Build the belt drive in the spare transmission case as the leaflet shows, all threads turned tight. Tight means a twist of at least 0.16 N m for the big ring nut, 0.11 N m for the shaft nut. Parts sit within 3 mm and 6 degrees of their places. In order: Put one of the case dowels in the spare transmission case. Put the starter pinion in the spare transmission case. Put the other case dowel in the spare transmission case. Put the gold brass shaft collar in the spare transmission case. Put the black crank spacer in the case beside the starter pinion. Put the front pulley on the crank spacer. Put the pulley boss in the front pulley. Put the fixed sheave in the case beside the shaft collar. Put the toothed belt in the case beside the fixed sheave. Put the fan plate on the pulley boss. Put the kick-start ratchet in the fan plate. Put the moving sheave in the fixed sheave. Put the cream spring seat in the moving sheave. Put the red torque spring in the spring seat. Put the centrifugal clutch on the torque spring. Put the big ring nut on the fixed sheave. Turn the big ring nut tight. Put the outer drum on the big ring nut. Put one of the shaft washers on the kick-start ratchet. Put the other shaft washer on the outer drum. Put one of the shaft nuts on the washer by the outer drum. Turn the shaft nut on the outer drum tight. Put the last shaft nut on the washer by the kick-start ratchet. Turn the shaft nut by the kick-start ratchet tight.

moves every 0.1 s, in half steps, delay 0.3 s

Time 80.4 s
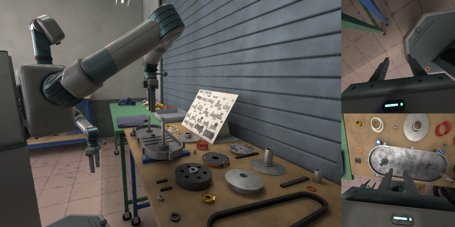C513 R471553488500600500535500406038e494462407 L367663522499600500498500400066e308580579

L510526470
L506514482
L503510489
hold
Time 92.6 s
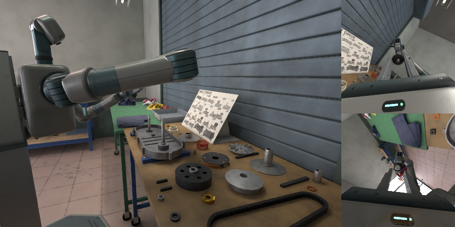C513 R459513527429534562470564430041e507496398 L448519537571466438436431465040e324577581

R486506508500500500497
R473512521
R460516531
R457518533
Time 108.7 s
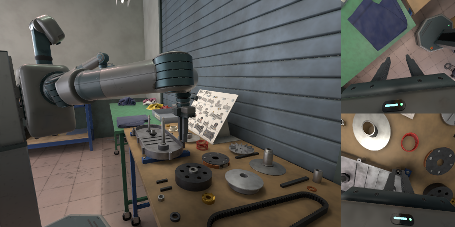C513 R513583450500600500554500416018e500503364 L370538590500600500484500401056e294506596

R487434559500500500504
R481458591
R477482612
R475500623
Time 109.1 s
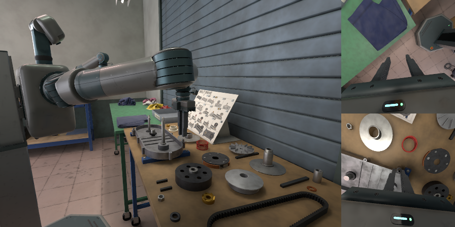C513 R512574453500600501554500416021e500501365 L370538590500600500484500401056e294506596

R475506628501500502504e522472655
R473508629e514476658
R473508629e507482657
R473506629502500499500
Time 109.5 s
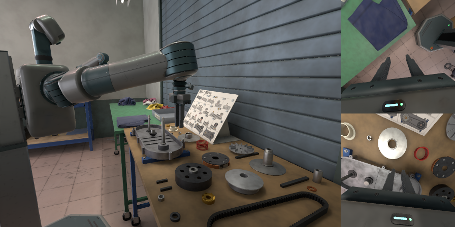C513 R509571473500600500554500416026e504494383 L370538590500600500484500401056e294506596

R473506629502500499504
R473508629
R473508629502500499503
R473506629e470508654
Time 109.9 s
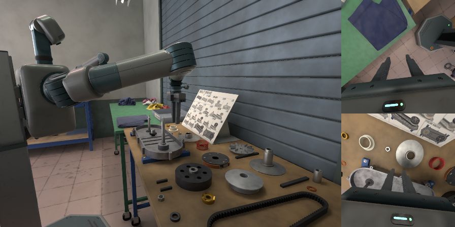C513 R504572495500600499554500416030e506490406 L370538590500600500484500401056e294506596

R473506629e462510652
R473506629e454516650
R473506629502500499504e446526650
R473506629e437532651
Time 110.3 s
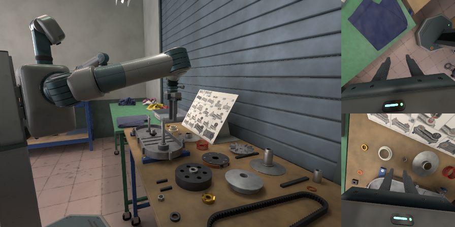C513 R500573518500600499554499416033e504490429 L370538590500600500484500401056e294506596

R474510626e427534650
R476522618
R477536601
R486550565
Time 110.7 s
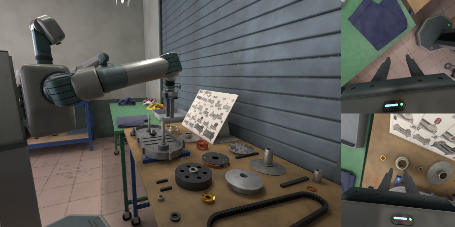C513 R495574541500600499554499416037e496492452 L370538590500600500484500401056e294506596

R493558530503500498503
R500550507
R501536497
R501522495
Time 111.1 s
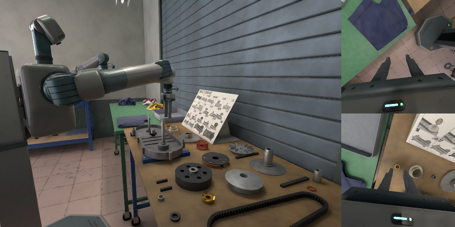C513 R492579557499600499554499416037e486498470 L370538590500600500484500401056e294506596

R500514496
R500508496
hold
hold
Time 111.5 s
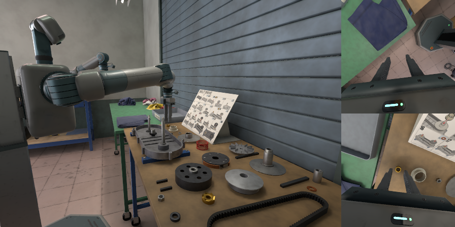C513 R492586558500600500554500416040e486503471 L370538590500600500484500401056e294505596

R500500496
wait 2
R500520496
R500538496
R500544493
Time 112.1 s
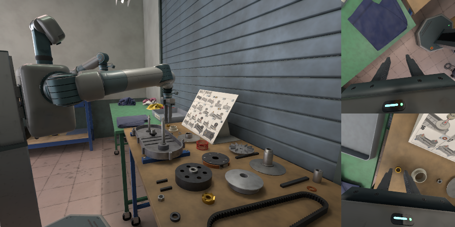C513 R492587558500600500554500416040e486503471 L370538590500600500484500401056e294506596

R501536495
R501524495
R500514496
hold
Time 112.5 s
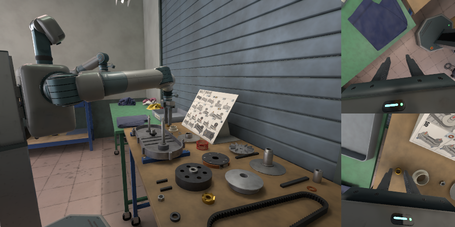C513 R492593558500600500554500416040e486506472 L370538590500600500484500401056e294506596

hold
hold
R500500496500500500460
hold
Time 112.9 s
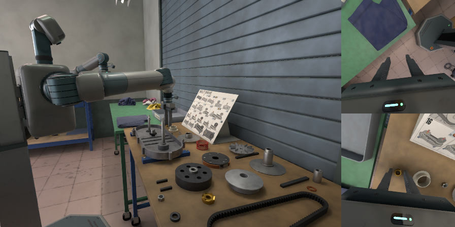C513 R492595558500600500554500416040e486508472 L370538590500600500484500401056e294506596

hold
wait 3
R500474496
R498446489
R498420466
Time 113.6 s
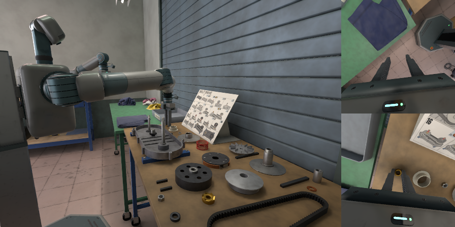C513 R492595558500600500554500416024e486508472 L370538590500600500484500401056e294506596

R498414436
R498422405
R499436383e540450417
R497446373e540454408
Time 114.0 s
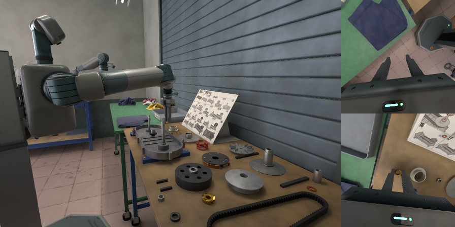C513 R492586556501600500554500416024e488503470 L370538590500600500484500401056e294506596

R497448368e536460405
R497450368e530466404
R497450368e525468403
R497450368
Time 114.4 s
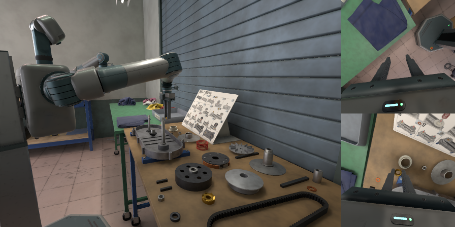C513 R492576539501600501554500416024e496492452 L370538590500600500484500401056e294506596

R497450368
R497450368
R497450368
R497450368e502484400
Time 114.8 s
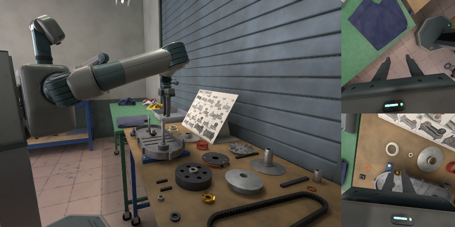C513 R491566515501600501554500416024e502485431 L370538590500600500484500401056e294506596

R497450368e497486399
R497450368e492490399
R497450368e490496399
R497450368e485500399
